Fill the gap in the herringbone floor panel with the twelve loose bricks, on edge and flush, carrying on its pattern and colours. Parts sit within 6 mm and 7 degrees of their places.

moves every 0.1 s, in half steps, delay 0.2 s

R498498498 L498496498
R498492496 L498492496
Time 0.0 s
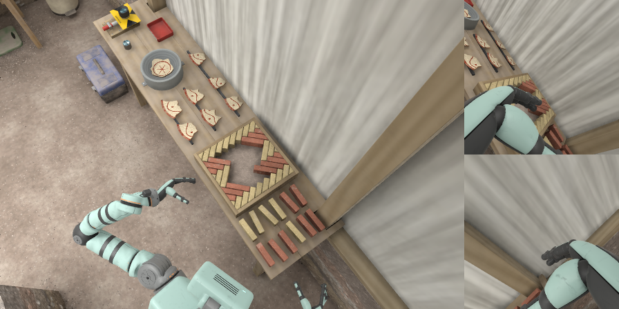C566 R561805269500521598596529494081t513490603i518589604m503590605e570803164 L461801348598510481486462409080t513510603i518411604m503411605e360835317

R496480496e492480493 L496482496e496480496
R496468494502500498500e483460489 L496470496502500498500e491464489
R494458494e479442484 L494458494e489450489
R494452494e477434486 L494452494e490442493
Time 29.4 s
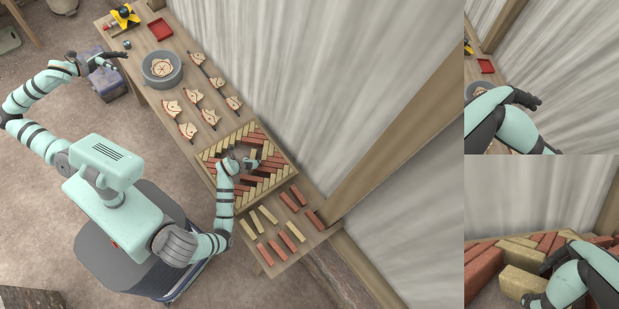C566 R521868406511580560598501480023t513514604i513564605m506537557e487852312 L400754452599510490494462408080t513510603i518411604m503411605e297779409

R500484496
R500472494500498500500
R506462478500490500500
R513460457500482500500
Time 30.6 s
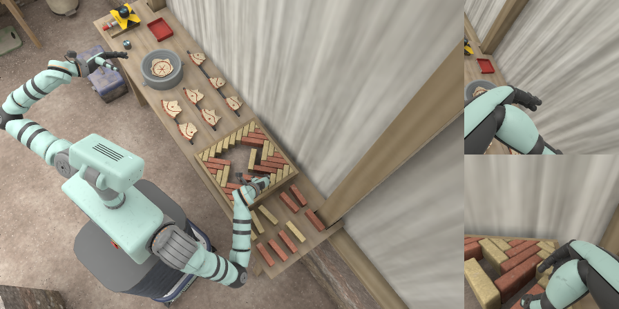C566 R528859378486580558597500523024t513514604i513565605m505537562e504838271 L401754451599510490494462408080t513510603i518411604m503411605e297779409

R525498416498464500500
R522500419498464500500
R520506423500462500500
R520516427502464500500
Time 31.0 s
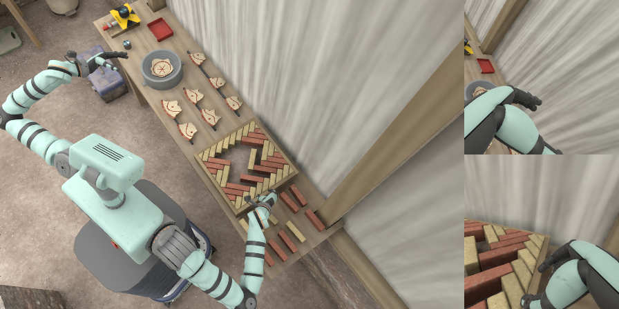C566 R532859361472580553589500546024t513514604i513565605m505537562e508822255 L401754451599510490494462408080t513510603i518411604m503411605e298779409

R520534443500474500500e520424496
R517544463500484498500
R505530482500490500500
hold
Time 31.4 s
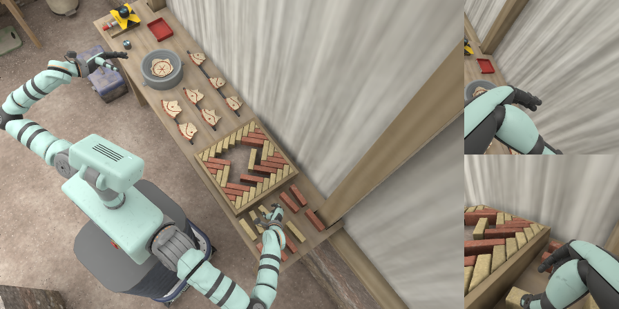C566 R537864346461581544575500566024t513514604i513565605m505537562e514798248 L401754451599510490494462408080t513510603i518411604m503411605e297779409

R498498498
hold
R498500500t500503500i500497500
R498510500t500505500i500495500
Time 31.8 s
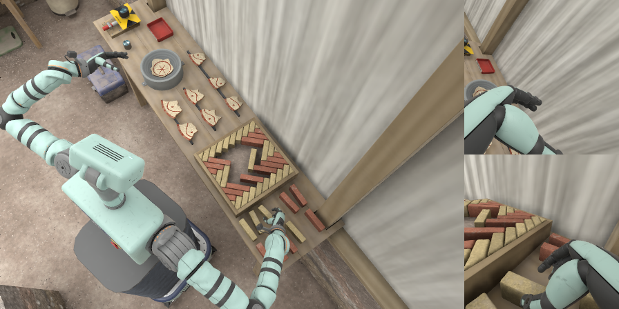C566 R537868344459580543572500569024t513514604i513565605m505537562e513802248 L401754451599510490494462408080t513510603i518411604m503411605e298779409

R498520500i500495500
R498520500t500504500i500495500
R500516500t500503500i500495500
R500510500t500503500i500495500
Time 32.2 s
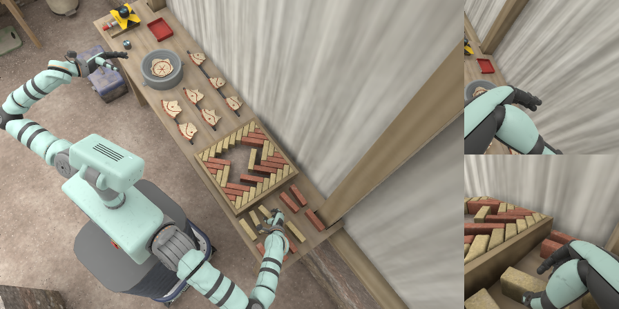C566 R537871344459580543572500569018t513518604i513560605m505537562e512805248 L401754451599510490494462408080t513510603i518411604m503411605e298779409

Rt500503500i500495500
R498498498t500503500
Rt500503500i500500499
Rt499500500i500497499
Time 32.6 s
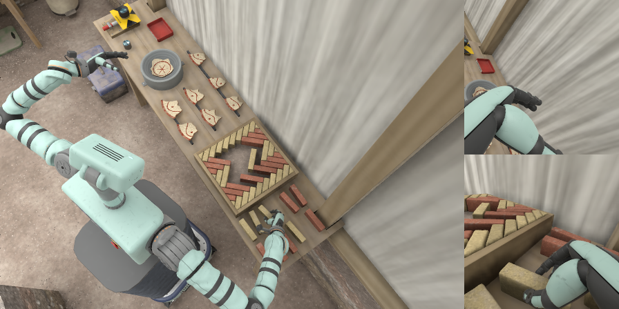C566 R537874344459581543572500569013t513521604i513556606m505537562e512807249 L401754451599510490494462408080t513510603i518411604m503411605e298779409

Rt500504499i501493498m500500499
Rt500507499i501489498m500500497
Rt501507498
Ri501492498m500500497
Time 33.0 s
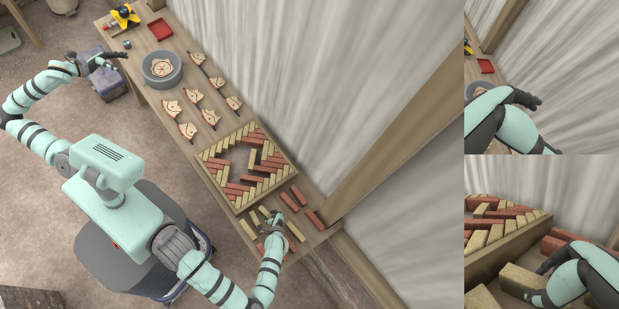C566 R537874344459581543572500569012t513522604i513555605m505537562e512807249 L401754451599510490494462408080t513510603i518411604m503411605e298779409

R498492498t501507498m500500497
R498470498
R500440500m500500497
R498418506502504500500e520414500
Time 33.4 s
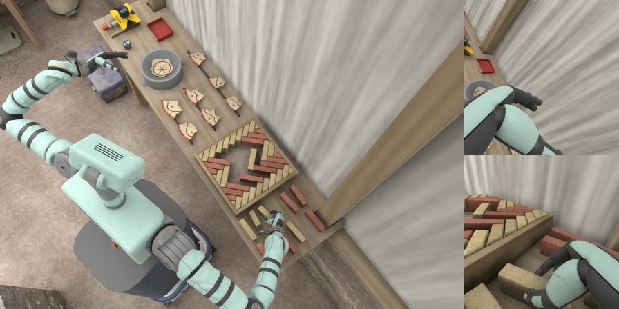C566 R537873344459581542572500569012t513521604i513554605m505537558e512807249 L401754451599510490494462408080t513510603i518411604m503411605e298779409

R495410516502510500500e523400510
R490432531500516500500t501508498m500500498e515448513
R489464543500518500500e500530504
R492476550502522500500
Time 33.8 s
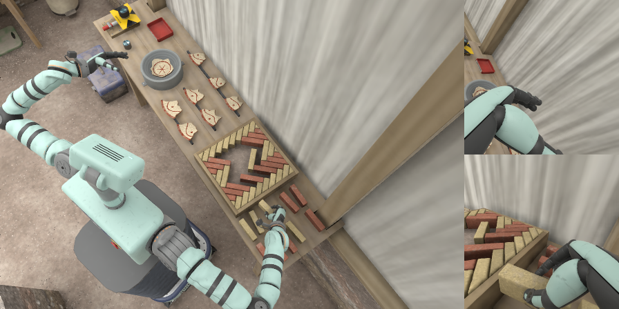C566 R536856347462581545577500564012t513521604i513554605m505537555e516789249 L401754451599510490494462408080t513510603i518411604m503411605e298779409

R491482560500528500500m500501498
R488488573500534500500
R487494585502536500500
R485496591502536500500
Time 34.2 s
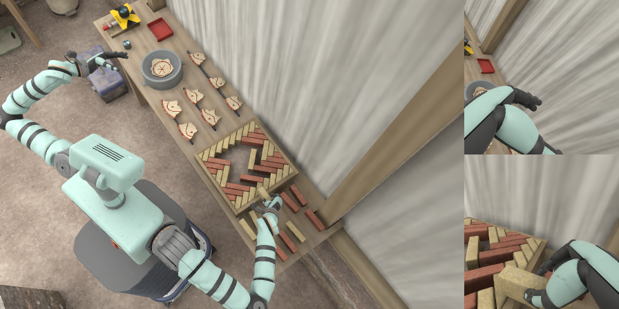C566 R535852361472581552588500548012t513521604i513554605m505538553e514810254 L401754451599510490494462408080t513510603i518411604m503411605e298779409

R483496591500538500500
R481496589500538500500
R481496589500536500500
R481498589500536500500
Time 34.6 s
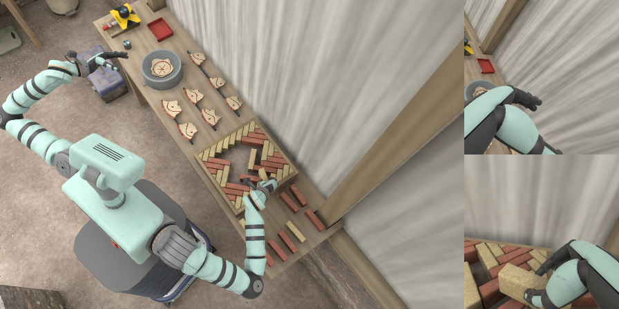C566 R533852381487581558598500521012t513522604i513554605m505538552e513831277 L401754452599510490494462408080t513510603i518411604m503411605e298779409

R481498589500536500500
R481500589500534500500
R482506581500530500500
R483516569500524500500e467504590
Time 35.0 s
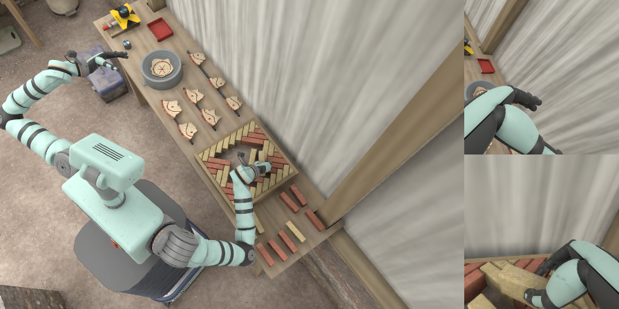C566 R530852401503580559600500494012t513522604i513554605m505538552e506841306 L401754452599510490494462408080t513510603i518411604m503411605e297779409

R489514543500514500500
R495506514500506500500
hold
hold
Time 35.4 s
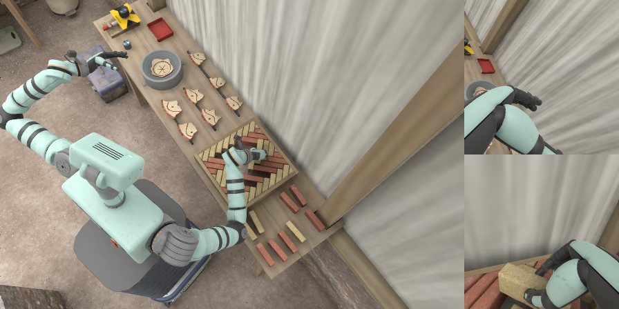C566 R528855412511581558598500482012t513522604i513554605m505538552e501842318 L400754452599510490494462408080t513510603i518411604m503411605e297779409

hold
hold
hold
R502498500
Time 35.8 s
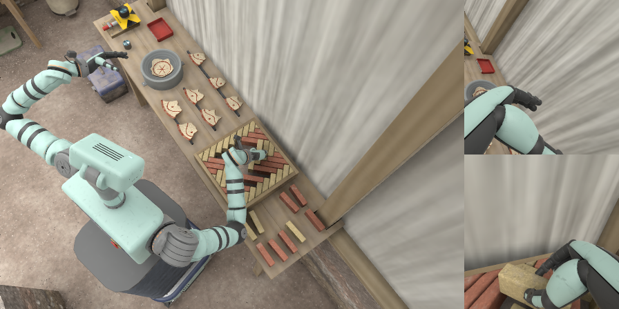C566 R528855411511581558598500482012t513522604i513554605m505538552e501842319 L400754452599510490494462408080t513510603i518411604m503411605e297779409

R502498498
hold
hold
hold
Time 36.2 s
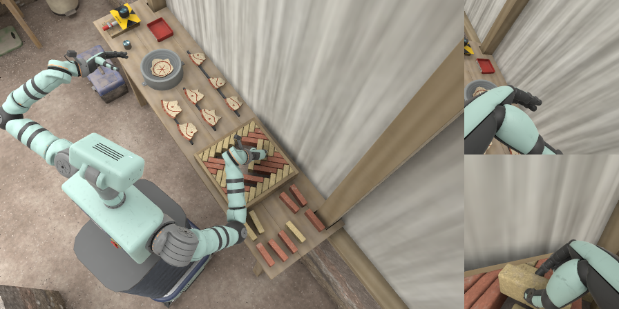C566 R528855412511581558598500482012t513522604i513554605m505538552e501842319 L400754452599510490494462408080t513510603i518411604m503411605e297779409

R502498496502502502500
R504500494
R502508494500502502500
R500514496
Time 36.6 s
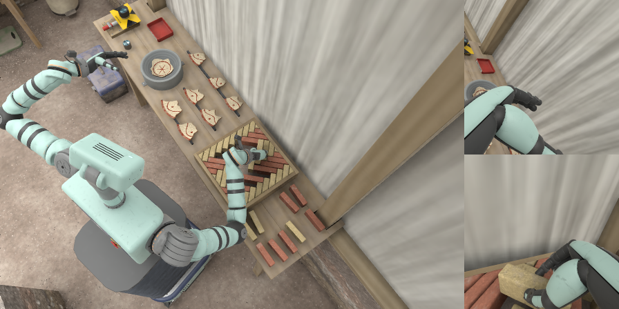C566 R529856412510580559598501481012t513522604i513554605m505538552e501842318 L400754452599510490494462408080t513510603i518411604m503411605e297779409

R500518498
R500518498
R500518496
R500518496
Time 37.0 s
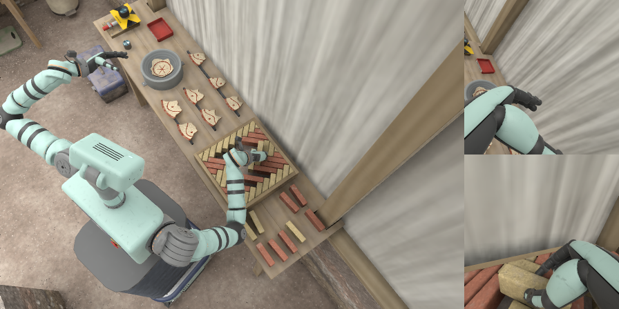C566 R529860411510581558598501481012t513522604i513554605m505538552e500843318 L400754452599510490494462408080t513510603i518411604m503411605e297779409

R500514496t502508498
R500510498e506496496
R500504498
hold
